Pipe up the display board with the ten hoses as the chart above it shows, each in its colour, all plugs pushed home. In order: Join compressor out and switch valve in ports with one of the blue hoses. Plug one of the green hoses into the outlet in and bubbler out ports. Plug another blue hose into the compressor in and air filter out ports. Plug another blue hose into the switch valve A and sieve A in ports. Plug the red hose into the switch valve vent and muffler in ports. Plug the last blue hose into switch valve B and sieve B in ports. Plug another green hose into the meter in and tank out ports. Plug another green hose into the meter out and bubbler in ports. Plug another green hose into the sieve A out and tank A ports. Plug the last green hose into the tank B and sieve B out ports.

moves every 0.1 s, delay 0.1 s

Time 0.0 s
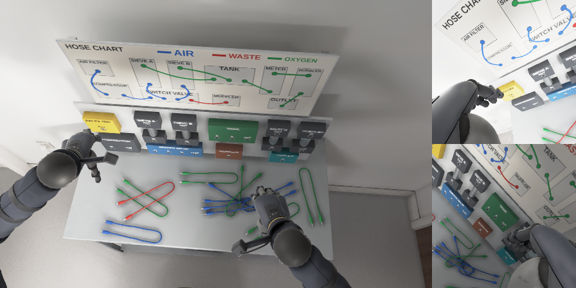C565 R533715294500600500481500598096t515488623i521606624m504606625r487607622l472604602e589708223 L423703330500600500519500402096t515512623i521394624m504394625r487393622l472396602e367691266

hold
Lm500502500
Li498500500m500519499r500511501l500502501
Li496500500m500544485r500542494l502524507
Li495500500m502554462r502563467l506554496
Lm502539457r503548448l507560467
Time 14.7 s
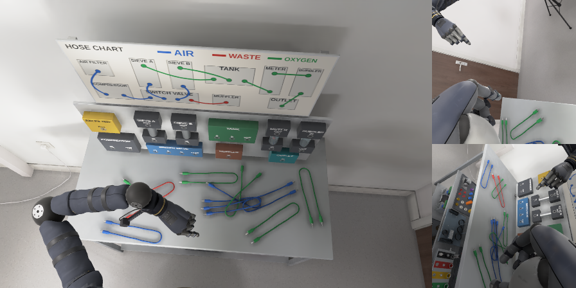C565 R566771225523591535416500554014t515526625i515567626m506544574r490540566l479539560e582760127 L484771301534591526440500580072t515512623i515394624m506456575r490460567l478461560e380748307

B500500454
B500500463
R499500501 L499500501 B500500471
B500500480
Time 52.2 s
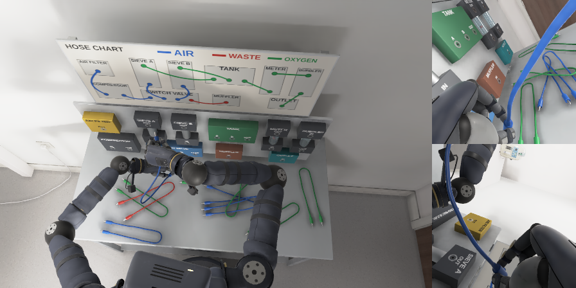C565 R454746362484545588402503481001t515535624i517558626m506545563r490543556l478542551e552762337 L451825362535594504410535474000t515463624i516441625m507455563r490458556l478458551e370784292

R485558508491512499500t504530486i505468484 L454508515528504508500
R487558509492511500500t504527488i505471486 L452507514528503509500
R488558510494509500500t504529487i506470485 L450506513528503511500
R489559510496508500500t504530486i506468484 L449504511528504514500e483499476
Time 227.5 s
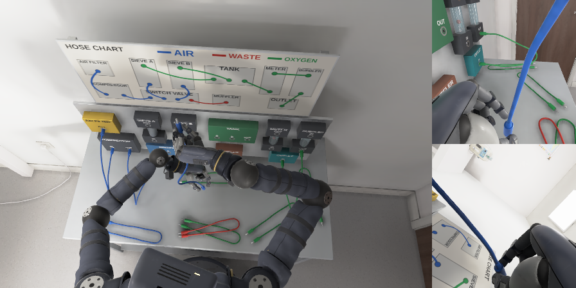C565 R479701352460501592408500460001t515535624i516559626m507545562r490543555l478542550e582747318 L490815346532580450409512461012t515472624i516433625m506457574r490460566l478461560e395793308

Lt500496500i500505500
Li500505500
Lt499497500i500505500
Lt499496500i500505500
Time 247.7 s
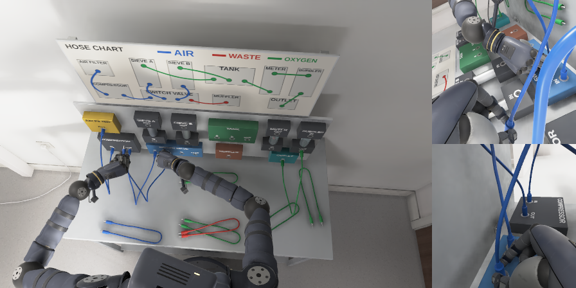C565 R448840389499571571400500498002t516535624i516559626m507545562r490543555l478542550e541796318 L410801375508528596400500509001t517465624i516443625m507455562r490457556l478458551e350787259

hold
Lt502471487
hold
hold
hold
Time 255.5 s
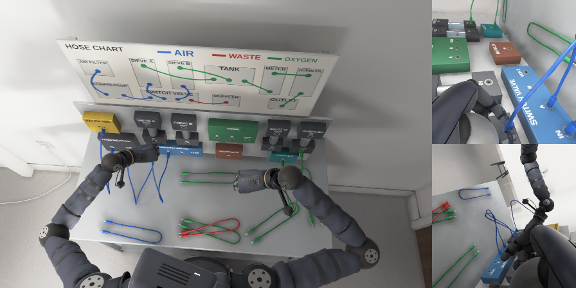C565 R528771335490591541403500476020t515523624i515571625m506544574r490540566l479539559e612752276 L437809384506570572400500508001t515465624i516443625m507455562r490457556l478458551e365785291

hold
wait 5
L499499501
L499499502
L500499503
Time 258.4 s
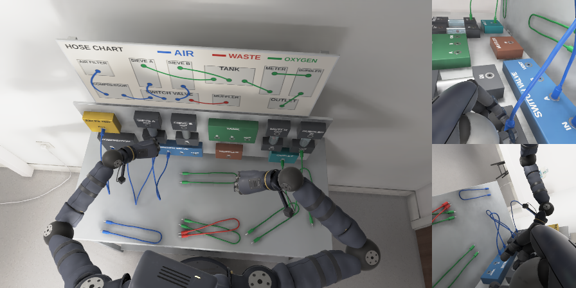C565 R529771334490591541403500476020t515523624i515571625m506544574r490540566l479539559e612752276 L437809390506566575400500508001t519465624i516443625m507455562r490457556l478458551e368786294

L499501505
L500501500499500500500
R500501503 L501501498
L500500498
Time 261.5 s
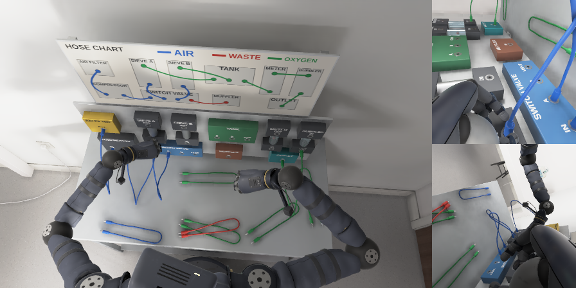C565 R529771335490591541403500476020t515523624i515571625m506544574r490540566l479539559e612752276 L437809389507567574400500509017t516476624i515432625m507456567r490460558l478459553e367786293

R499500500 Lt499500500m500500505r500500503l501502505
Lm499500505r500500502
Lr500500502
L500498499r500500502l501500501
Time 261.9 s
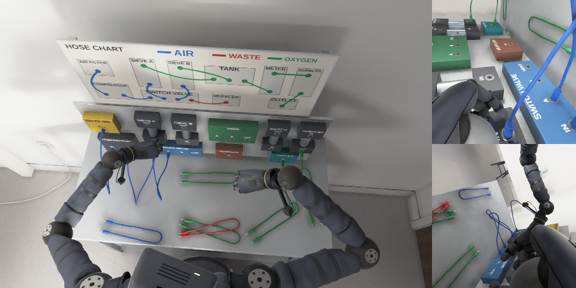C565 R528771335490591541403500476020t515523624i515571625m506544574r490540566l479539559e612752276 L437809389507567574400500509019t515477624i515429625m506457573r490460563l478461558e367786293

L500495498m500500501r500500502
L499490496r500500502
L498485493
L497479489
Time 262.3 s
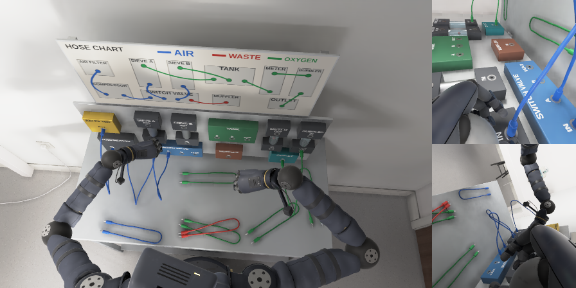C565 R528771335490591541403500476020t515523624i515571625m506544574r490540566l479539559e612752276 L437806388507567574400500509019t515477624i515429625m506457574r490460565l479461559e366785292

L494473485499500500500
L491469480498500500500
L487468473497500500500
L485470464494500500500
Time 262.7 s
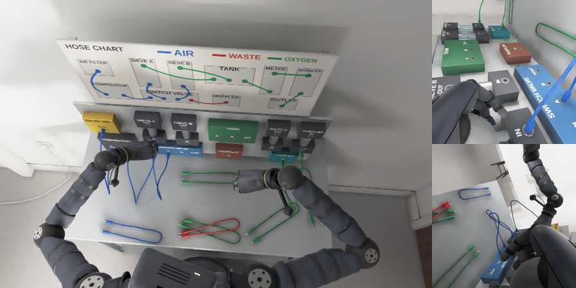C565 R528771335490591541403500476020t515523624i515571625m506544574r490540566l479539559e612752276 L435796382507567574400500509019t515477624i515429625m506457574r490460566l479461559e361781290

L482472457491500501500e476476479
L481475451489501501500e476474476
L481476448488501501500e477474473
L482477446487501501500
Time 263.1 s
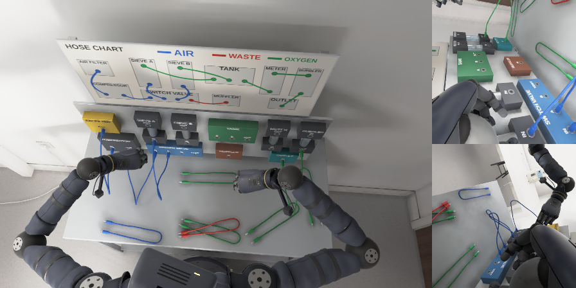C565 R528771335490591541403500476020t515523624i515571625m506544574r490540566l479539559e612752276 L427783361506577564400500509019t515477624i515429625m506457574r490460566l479461559e349768278

L482478446486501501500
L483479449487501501500
L484481455488501501500
L487486464490501501500
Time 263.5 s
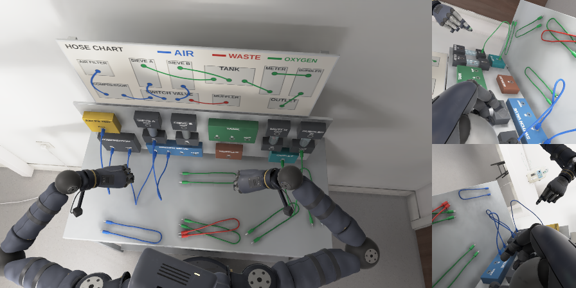C565 R528771335490591541403499476020t515523624i515571625m506544574r490540566l479539559e612752276 L419774338505587549401500510019t515477624i515429625m506457574r490460566l479461559e342759265

L492491476493501501500
L496495487
L498498495498500500500
hold
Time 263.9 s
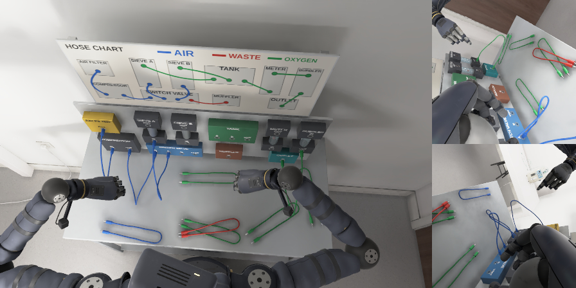C565 R528771335490591541403500476020t515523624i515571625m506544574r490540566l479539559e612752276 L416771328505590542401500511019t515477624i515429625m506457574r490460566l479461559e341756260

hold
hold
R497504504502501500500t500508500i500491500
R493510510503501500500t500511500i500488500
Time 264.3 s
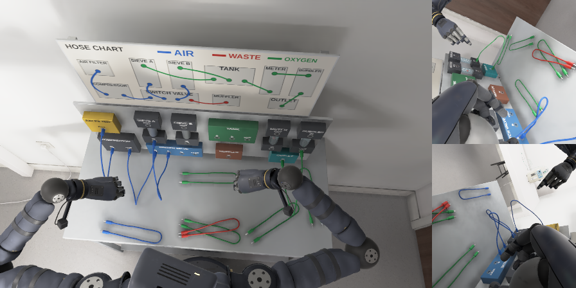C565 R528771336490591541403500476019t515523624i515571625m506544574r490540566l479539559e612753277 L416771328505591541401500511019t515477624i515429625m506457574r490460566l479461559e341756260

R487519517505501500500t500511500i501488500e496506511
R482527525508501501500t501503499i501495498
R477534530510502502500t501513496i502486495m500500498r500501498l500501498
R473540533512503502500t500499500i500499500m500499500r500500501l500500501 L500500500
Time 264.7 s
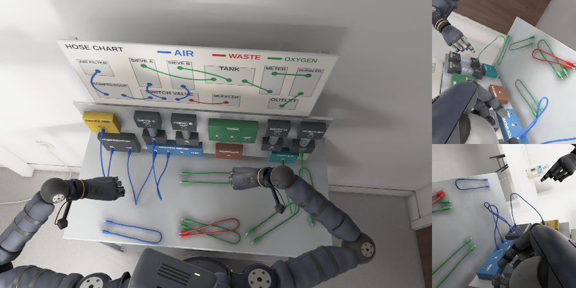C565 R522781344490586549402501478001t515534624i516557624m506544574r490540565l479539559e609757283 L416771328505591541401500511019t515477624i515429625m506457574r490460566l479461559e341755260

R472543533513504503500t501509498i502492498m500500499r500500499l500500499
R472546530513506504500t502517493i503483492m500500497r500500497l500500498
R475549525512510505500t500498502i499505502m500500501r500500501l500500501
R479552519512513506500t499497501i498503501m500500501r500500501l501500501
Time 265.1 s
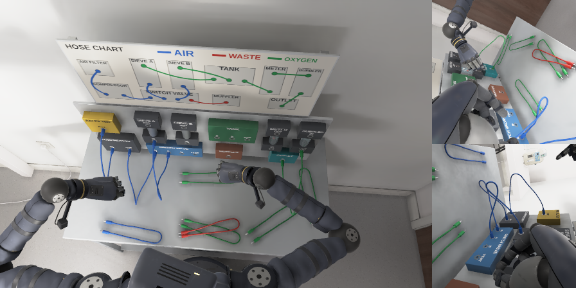C565 R512797357490578562401500484000t516541622i518550623m506544572r490540564l478539558e605766289 L416771328505591541401500511019t515477624i515429625m506457574r490460566l479461559e341755260

R486553512511515505500t500499501m500500499r500501499l501500499
R492554505510516503500t500498501i499503501m500500501r500500501l500500501
R499554498508518501500
R506555491506519499500
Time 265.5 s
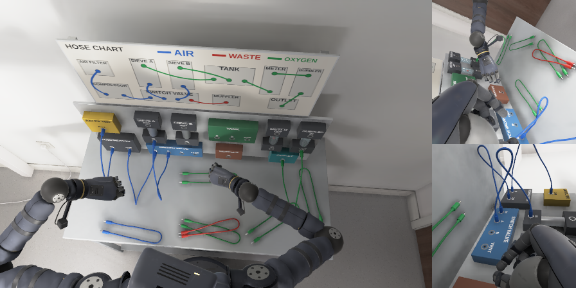C565 R505822364502566575400494508000t515537624i516555625m506543573r490540565l479539559e595791285 L416771328505591541401500511019t515477624i515429625m506457574r490460566l479461559e341755260

R513553486504519497500
R517550484502518495500i500501500
R518543491501515495500
R516535500501511496500
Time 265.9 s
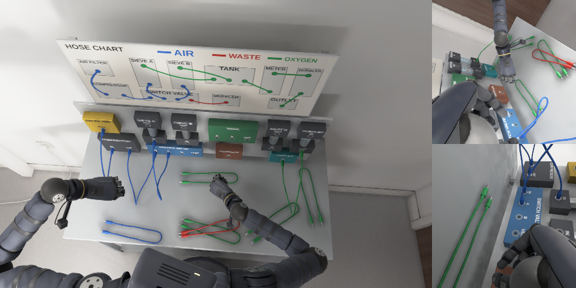C565 R512844358525562574406498533000t515536625i516557625m506543574r490540566l478539560e587807270 L416771328505591541401500511019t515477624i515429625m506457574r490460566l479461559e341755260

R515527510500506498500
R513521517500503499500
R511516520
R508515517
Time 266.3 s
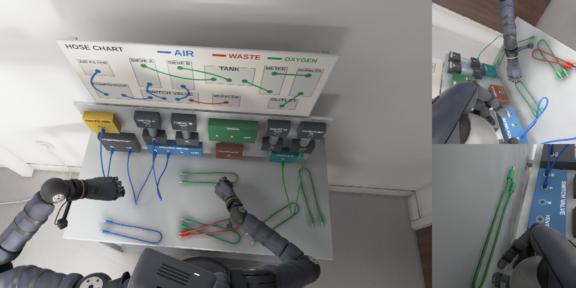C565 R517853362532561572409500541000t515536625i516557625m506544574r490540566l478539560e585810268 L416771328505591541401500511019t515477624i515429625m506457574r490460566l479461559e341755260

R506513513
R504511509
R503508506
R502505503
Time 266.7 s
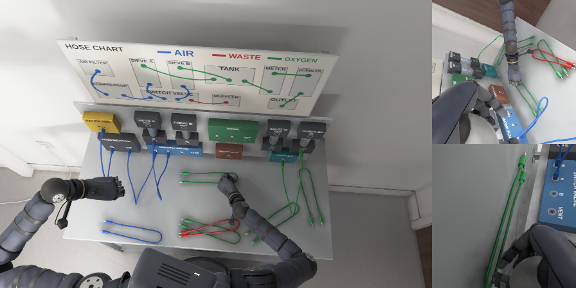C565 R520859368533561572409500541000t515536625i516557625m506544574r490540566l478539560e583811271 L416771328505591541401500511019t515477624i515429625m506457574r490460566l479461559e341755260

R501503502
hold
hold
hold
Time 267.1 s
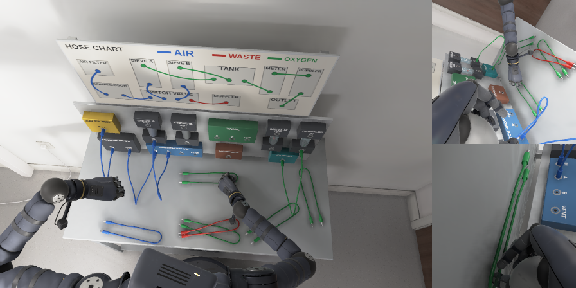C565 R521861369533561572409500541000t515536625i516557625m506544574r490540566l478539560e582811271 L416771328505591542401500511019t515477624i515429625m506457574r490460566l479461559e341755260

R507501498499501500500
R515501495
R524502492499502500500
R531502490499504500500
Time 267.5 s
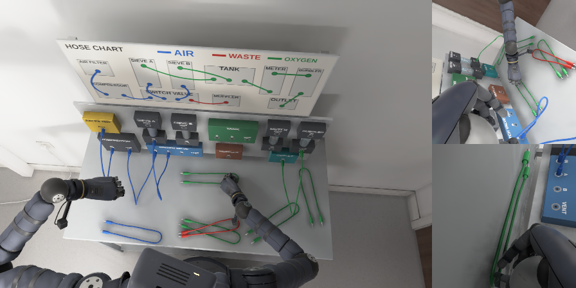C565 R524861368533561572409500542000t515537624i516558625m506544574r490540566l478539560e584810270 L416771328505591541401500511019t515477624i515429625m506457574r490460566l479461559e341755260

R534502490500504500500
R534502490500504500500t500499500i500499500
R534502491499504500500
R535502491499504500500
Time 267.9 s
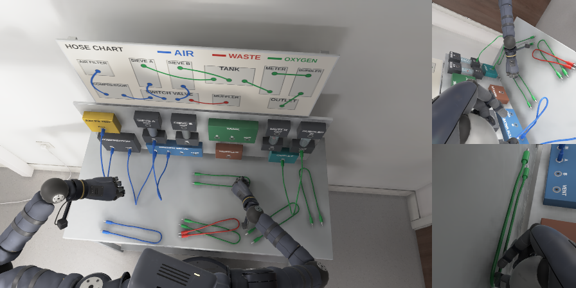C565 R540861363537562569412500547000t515536624i516559626m506544574r490540566l478539560e592805261 L416771328505591541401500511019t515477624i515429625m506457574r490460566l479461559e341755260

R535502491500504499500i500498500
R534502490500504499500
R535502490499504499500i500497499
R534502490499504500500i501496499
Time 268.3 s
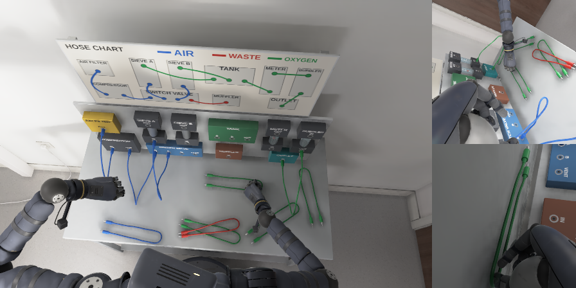C565 R554861360541562567415500552000t515536624i516559626m506544574r490540566l478539560e597800255 L416771328505591541401500511019t515477624i515429625m506457574r490460566l479461559e341755260

R530502487500505500500
R525502483500506499500
R517502476499507499500i500497499e502496476
R511502469499509500500e499498472
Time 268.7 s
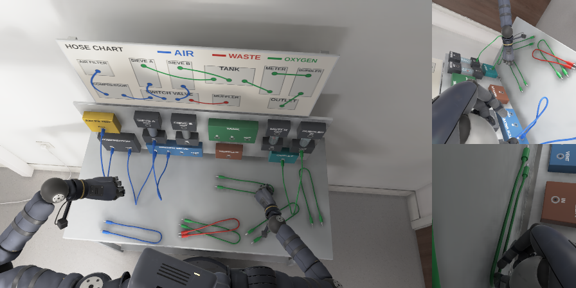C565 R565861352546562564419500559000t515536624i516558626m506544574r490540566l478539560e600797246 L416771328505591541401500511019t515477624i515429625m506457574r490460566l479461559e341755260

R507502466500510500500
R507502466500510499500
R506502466499510499500
R506501467499509500500
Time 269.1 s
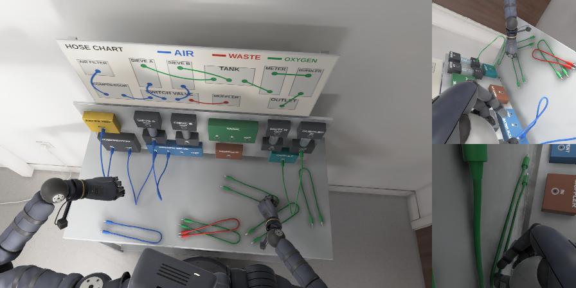C565 R568861340554561558427500568000t515536624i516557626m506543574r490540566l478539560e597797235 L416771328505591541401500511019t515477624i515429625m506457574r490460566l479461559e341756261

R505501473499508500500i500499499
R504501480500506499500
R502501489
hold
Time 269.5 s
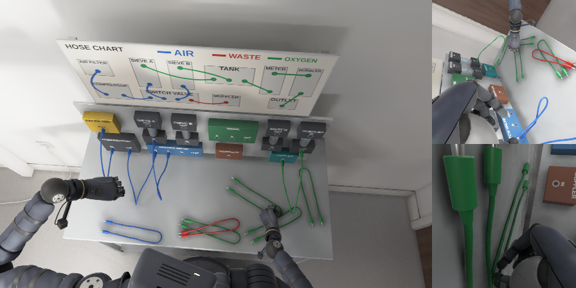C565 R570861329559561552434500575000t515536624i516556625m506544574r490540566l478539560e593797222 L416771328505591541401500511019t515477624i515429625m506457574r490460566l479461559e341756261

hold
R500501500i500501500
Rt500495500i499506500
R500497500t500487500i499517500
R500493500499500501500t500485500i499519500
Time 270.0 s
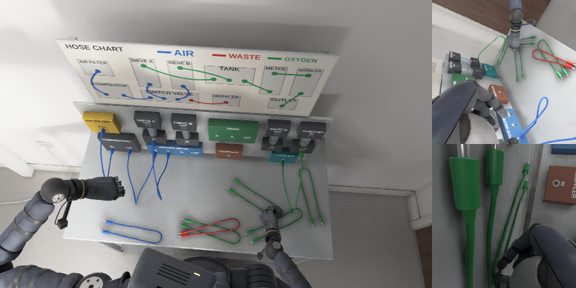C565 R570861329560561552434500575003t515534624i516559624m506544574r490540566l478539560e593797222 L416771328505591541401500511019t515477624i515429625m506457574r490460566l479461559e341756261

R500485501t500490500i499510501
R498479502t500497500i499501501
R494474508499498502500t500501500i500497501
R489472515498497503500i500497500
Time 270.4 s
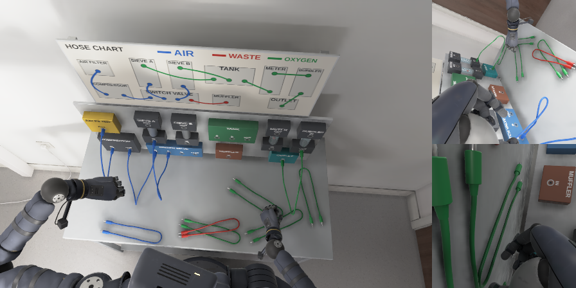C565 R569854330559563551434500575021t515522624i515573626m506543574r490540566l478539560e599792226 L416771328505591541401500511019t515477624i515429625m506457574r490460566l479461559e341756261

R482472525497495505500
R476474533495493506500
R471472536493490507500
R469469535492488507500
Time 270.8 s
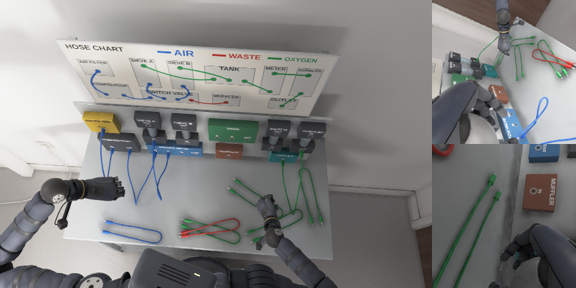C565 R560842341549570552428499569019t515523624i515571626m506543574r490540566l478539560e607786245 L416771328505591542401500511019t515477624i515429625m506457574r490460566l479461559e341756260

R469464531492485506500
R469459525492483505500
R471454517491481504500
R473451510491479503500
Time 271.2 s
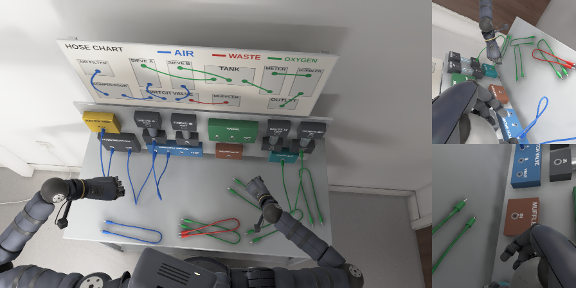C565 R546826353532579552414501551019t515523624i515571626m506543574r490540566l478539560e610776265 L416771328505591541401500511019t515477624i515429625m506457574r490460566l479461559e341756260

R476448502491478502500
R479446494492477501500
R482445487493477501500
R485446482493478502500
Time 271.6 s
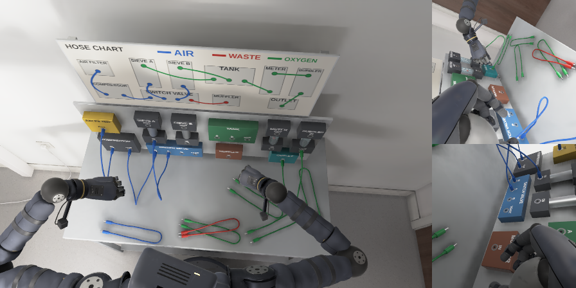C565 R536804353515586549402505521019t515523624i515571626m506543574r490540566l478539560e610768274 L416771328505591541401500511019t515477624i515429625m506457574r490460566l479461559e341756261

R488447477494479502500
R491449474495481503500
R493455475496483503500
R494462478497485503500
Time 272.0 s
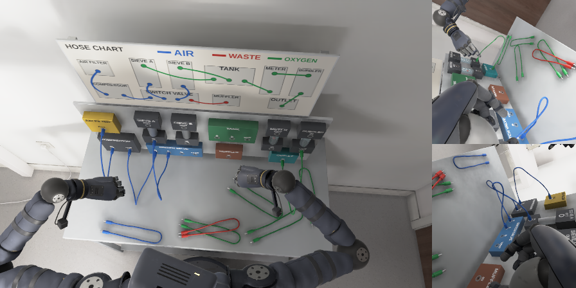C565 R531782342498590545400503491019t515523624i515571626m506543574r490540566l478539560e610764278 L416771328505591541401500511019t515477624i515429625m506457574r490460566l479461559e341756261

R495472484497489502500
R497482490498494501500
R499492496499497501500
R500498499
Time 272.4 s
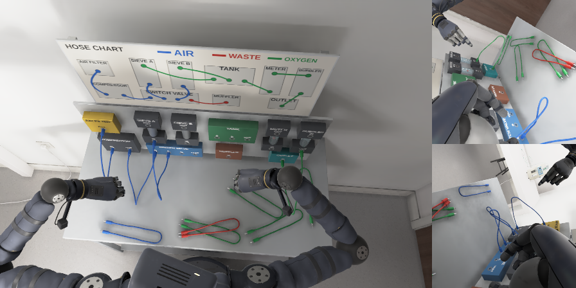C565 R529771336490591541403500477019t515523624i515571626m506543574r490540566l478539560e610763280 L416771328505591541401500511019t515477624i515429625m506457574r490460566l479461559e341756260

R500500500
hold
R499501500t500503500i500496500
R496506498501497500500t501508498i501492498m500500499r500500499l500500499
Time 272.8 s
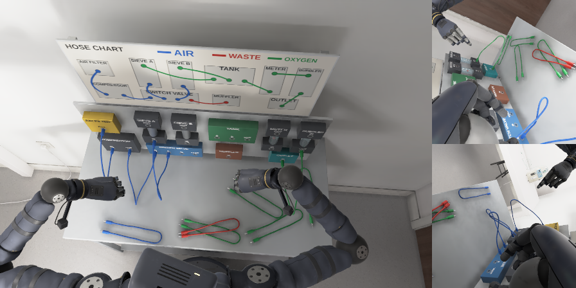C565 R529771336490591541403500477019t515523624i515571626m506543574r490540566l478539560e609763280 L416771328505591541401500511019t515477624i515429625m506457574r490460566l479461559e341756260

R491513495502493500500t500503500i500497500m500500501r499500500
R484523490503487501500t501508498i501492498m500500499r500500499
R477533486504482502500t499498501i499502501m500500501r500500501l501500500
R471543482505477503500
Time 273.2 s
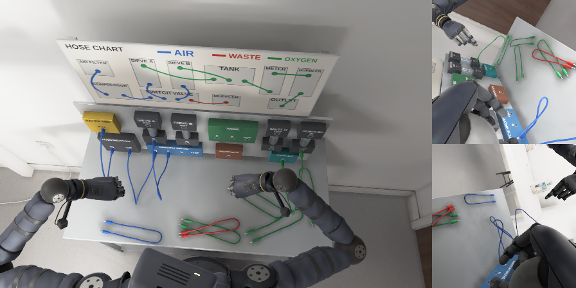C565 R523779333483589542407500463008t516531623i516563624m506543574r490540565l478539559e609766280 L416771328505591541401500511019t515477624i515429625m506457574r490460566l479461559e341756260

R467548480506473504500i499504501
R466550480506472505500
R466550480506472505500
R466551480505472506500
